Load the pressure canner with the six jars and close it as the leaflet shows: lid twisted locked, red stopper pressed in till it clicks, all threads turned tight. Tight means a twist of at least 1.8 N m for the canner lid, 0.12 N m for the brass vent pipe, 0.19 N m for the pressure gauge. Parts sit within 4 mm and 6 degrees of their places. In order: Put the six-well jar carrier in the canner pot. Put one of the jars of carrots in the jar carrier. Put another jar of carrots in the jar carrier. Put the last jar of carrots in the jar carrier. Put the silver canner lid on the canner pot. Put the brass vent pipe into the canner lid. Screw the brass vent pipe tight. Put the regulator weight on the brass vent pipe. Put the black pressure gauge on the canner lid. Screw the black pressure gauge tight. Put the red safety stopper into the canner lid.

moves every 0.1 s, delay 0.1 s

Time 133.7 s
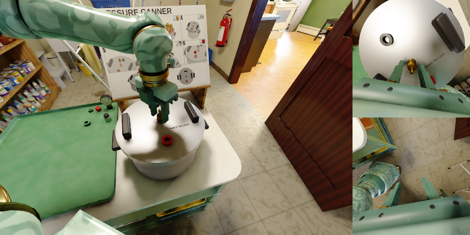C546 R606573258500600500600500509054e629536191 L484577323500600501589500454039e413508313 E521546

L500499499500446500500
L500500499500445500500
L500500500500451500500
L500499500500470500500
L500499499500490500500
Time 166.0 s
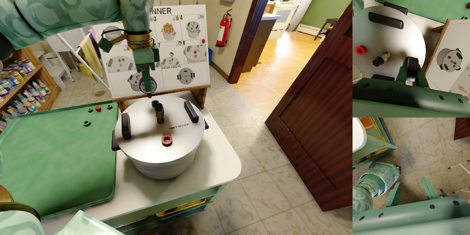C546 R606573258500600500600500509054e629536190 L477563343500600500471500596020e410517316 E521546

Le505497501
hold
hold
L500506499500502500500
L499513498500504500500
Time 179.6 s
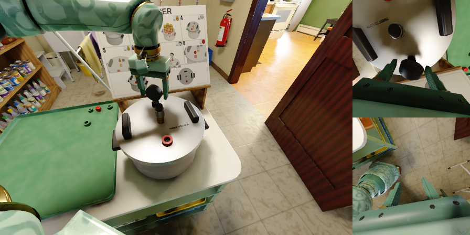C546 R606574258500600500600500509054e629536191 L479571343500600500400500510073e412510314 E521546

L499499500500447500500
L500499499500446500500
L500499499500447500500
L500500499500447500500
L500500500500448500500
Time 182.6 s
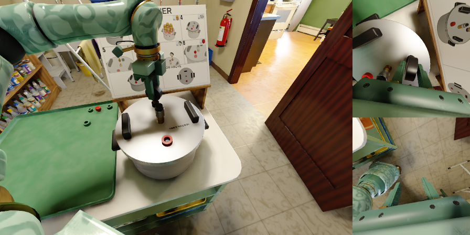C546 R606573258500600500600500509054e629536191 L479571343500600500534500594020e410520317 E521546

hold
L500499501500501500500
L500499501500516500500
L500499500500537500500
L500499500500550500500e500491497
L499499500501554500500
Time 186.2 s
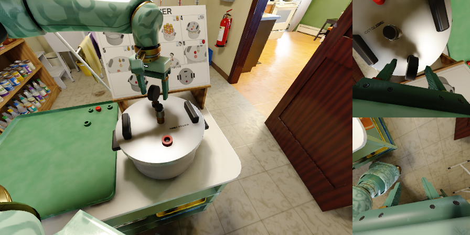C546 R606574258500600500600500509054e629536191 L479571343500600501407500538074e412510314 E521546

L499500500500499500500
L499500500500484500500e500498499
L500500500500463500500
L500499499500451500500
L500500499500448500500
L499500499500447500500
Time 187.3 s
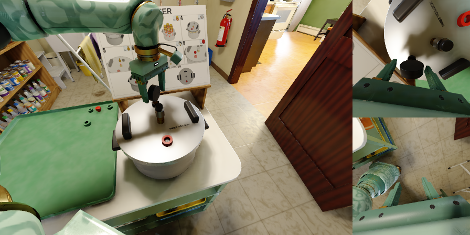C546 R606574258500600500600500509054e629536191 L479571343500600501459501409074e411512315 E521546

L500499499500447500500
L500500500500447500500
L500500500500447500500
L500499500500447500500
L499499499499447500500
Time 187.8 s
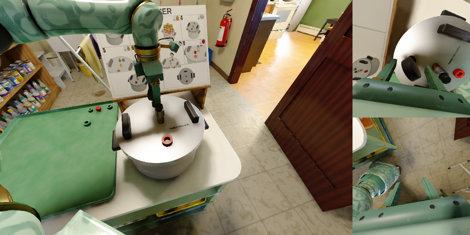C546 R606574258500600500600500509054e629536191 L479571343500600501553501415074e411514315 E521546

L499499499500448500500
L500500500500448500500
L500500499500448500500
L500500500500448500500
L500500500500447500500e500500500
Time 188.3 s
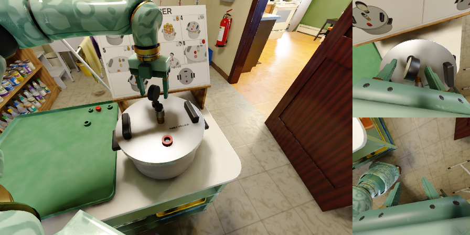C546 R606574258500600500600500509054e629536191 L479571343500600501600500497074e411517316 E521546

L499500499500447500500
L500499499500447500500
L500500500499448500500
L500499500499448500500
L499499499500463500500
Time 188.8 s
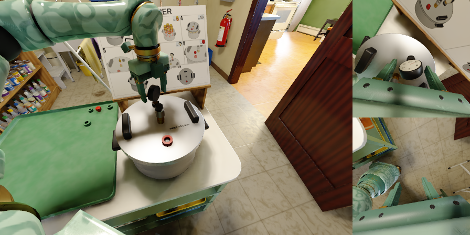C546 R606574258500600500600500509054e629536191 L479571343500600500559500581074e411519317 E521546

L499499499500483500500
hold
hold
L500500500500501500460
L500500500500501500460
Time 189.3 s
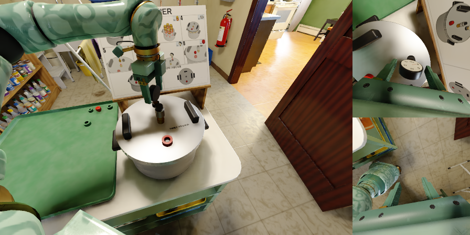C546 R606574258500600500600500509054e629536191 L478571343500600500537500593074e410519317 E521546

L500500499500500500460
L500500500501500500490
L500500500501501500490
L500500500501515500490
L500500500501535500500
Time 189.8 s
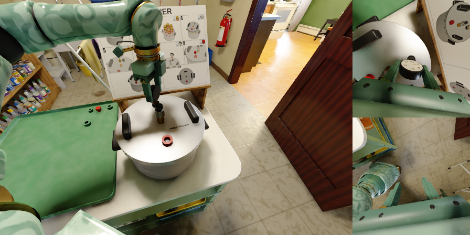C546 R606574258500600500600500509054e629536191 L479571343500600500545500590055e411519317 E521546

L500500500501548500500
L500500500501551500500
L500500500501551500500
L500500500501551499500
L500499500501550499500
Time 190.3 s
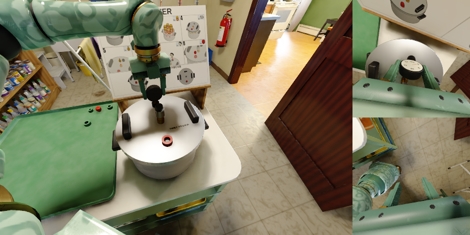C546 R606574258500600500600500509054e629536191 L479571343499600500598501519055e411517316 E521546

L500499500501551499500
L500499500501551499500
L500499500500551499500
L500499500500551499500
L499499500500551499500e499493497
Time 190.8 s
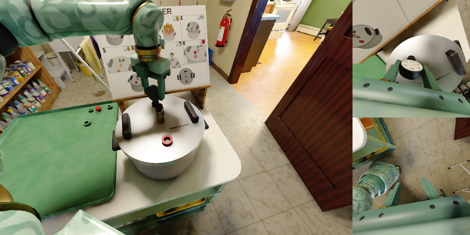C546 R606574258500600500600500509054e629536191 L479571343499600501572501431055e411515316 E521546

L499499500500551499500
L499499500500551499500
L499499500500551499500
L499499500499551499500
L499499500499551499500
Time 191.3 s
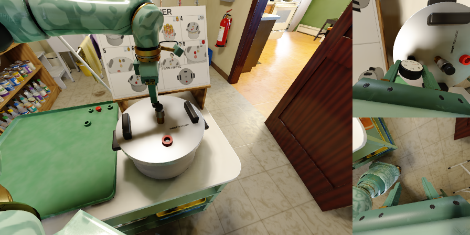C546 R606574259500600500600500509054e629536191 L479572343500600501487501401055e411513315 E521546

L499499500499551500500
L499499501500545500500
L499499501500539500500
L499499501500531500500
L499499501500526500500
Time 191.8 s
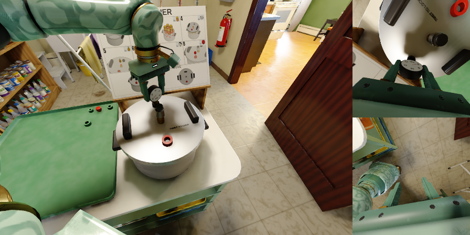C546 R606574259500600500600500509054e629536191 L479572343500600501421501439055e411512315 E521546

L499499501500523500500
L499499501500519500500
L499499501500515500500
L499499501500512500500
L500499501500508500500
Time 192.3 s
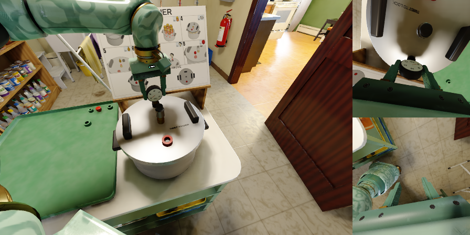C546 R606574259500600500600500509054e629536191 L479572343500600501405500467055e411512314 E521546

L500499501500504500500
hold
hold
hold
hold
hold
L500500500500500500500
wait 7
L500500500500500500518
hold
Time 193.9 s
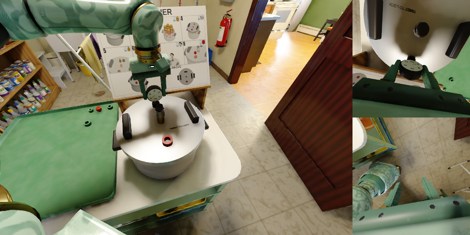C546 R606574259500600500600500509054e629536191 L479572343500600501405500470056e412512315 E521546

hold
hold
L500498499
L500487499500501500500
L500472499
L498458499500494500500
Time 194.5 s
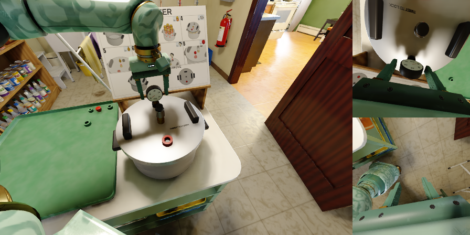C546 R606574258500600500600500509054e629536191 L479568343500600500404500471073e412509313 E521546

L494452499500485500500
L478464500500480500500
L459486500500479500500
L447500500499479500500
L444505500499480501500
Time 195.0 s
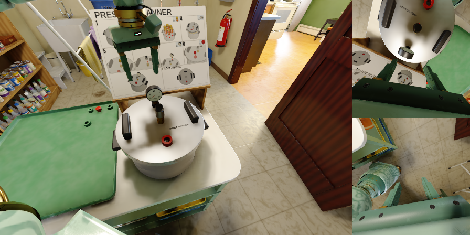C546 R606574259500600500600500509054e629536191 L467552343500600501417501444073e401506306 E520546

L446507500500481501500
L446508500500481501500e463523481
L444508500500481501500e466528482
L444508500499481501500e469529481
L445507500499481501500e473529481
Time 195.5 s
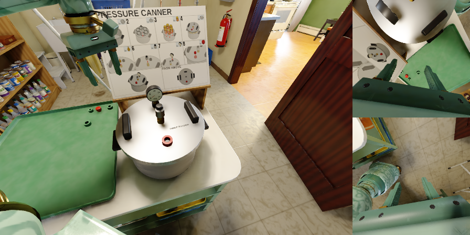C546 R606574259500600500600500509054e629536191 L437556344500600501442501419073e382518296 E521546

L445507500500481501500e476527480
L445508500500481501500e479526480
L445508501500481501500
L445509502500480501500
L447511504500479501500
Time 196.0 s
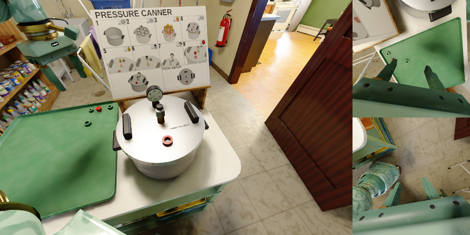C546 R607574259500600500600500509054e629536191 L408560344501600501474501403073e372532285 E521546

L454519512499477501500
L465528521499475501500
L482535530500475502500
L497538535500477502500
L507539537500479501500
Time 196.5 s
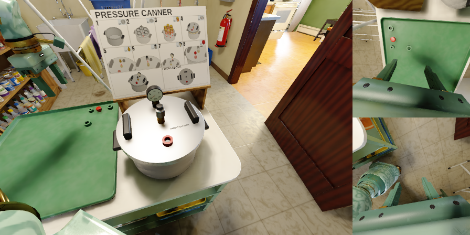C546 R607574259500600500600500509054e630536191 L391573355500600499517499401073e373533288 E521546

L511539537501480500500
L512540536502480500500
L512540534501481501500
L510542528501481501500
L507544521502482500500
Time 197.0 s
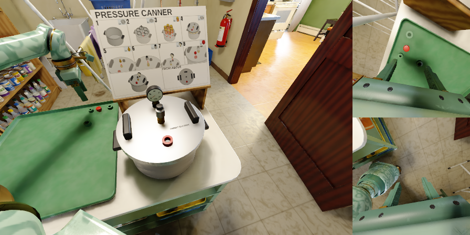C546 R606574259500600500600500509054e629536191 L397594373500600498551499414073e385534304 E521546

L504540512502485500500
L501532505501488500500
L501520502501493500500
hold
hold
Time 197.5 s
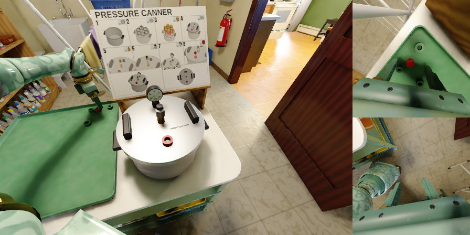C546 R606574259500600500600500509054e629536191 L398611378500600500569500427073e389540307 E521546

hold
L498507499500499500471
L497514498
L496516498
L497513498
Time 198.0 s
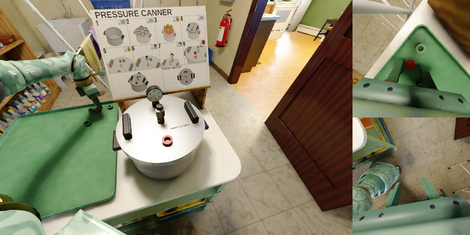C546 R606574259500600500600500509054e629536191 L398615377500600500569500428044e389542307 E521546

L498507499
hold
hold
hold
L500500499500500500460
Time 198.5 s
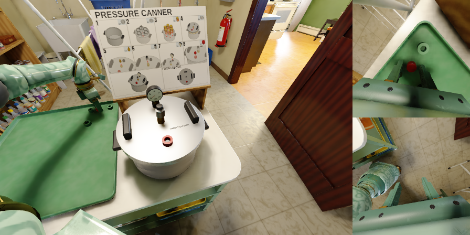C546 R606574259500600500600500509054e629536191 L397617377500600500569500428044e389542308 E521546

L500500499500500500460
L500500500500500500471
L500499500
L500492499
L500480499
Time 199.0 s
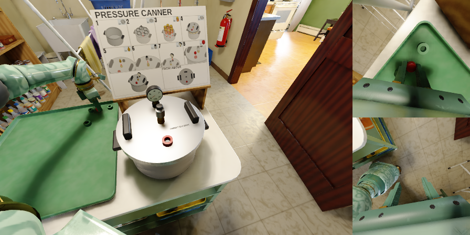C546 R606574259500600500600500509054e629536191 L397616377500600500569500428024e389542307 E521546

L500468499
L500459499
L500454499500500500500
L500451499
L502450494
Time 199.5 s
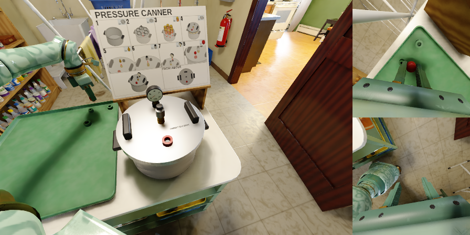C546 R606574259500600500600500509054e629536191 L397595377500600501569501428024e386534305 E521546

L503451486
L505459474
L508471461
L511482453
L511490449
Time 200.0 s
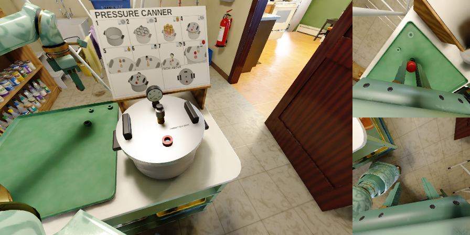C546 R607574259500600500600500509054e629536191 L400576362499600502569502428024e376531293 E521546

L512494448
L514495449
L519496451
L526496454
L534497460
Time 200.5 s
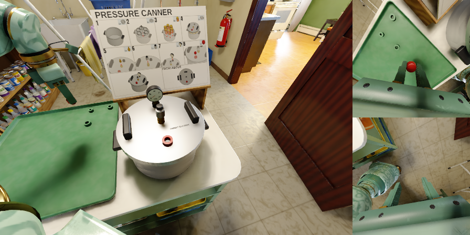C546 R607574259500600500600500509054e629536191 L410573336499600502570502428024e368540279 E521546

L540497467
L545498474
L548499480
Re500501500 L551499482e515476524
L551499482e519474526
